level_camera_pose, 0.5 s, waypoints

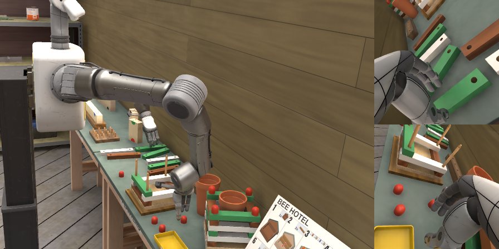R 23 812 1342, 0 100 1, 9 -1 100, 41, tips 14 22 134, 25 79 135, 7 79 135, -11 80 132. L -153 877 2181, 16 98 7, -43 0 90, 41, tips 14 -22 134, 25 -79 135, 7 -79 135, -11 -80 131. Camera 926, 2 33 94, 100 -7 0
R506703585500600501509499600041t500500500i500500500m500500500r500500500 L462719795516598507457500590041t500500500i500500500m500500500r500500500

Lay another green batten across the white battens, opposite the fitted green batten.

R506703585500600500508500600041 L462727796516598507457500590041
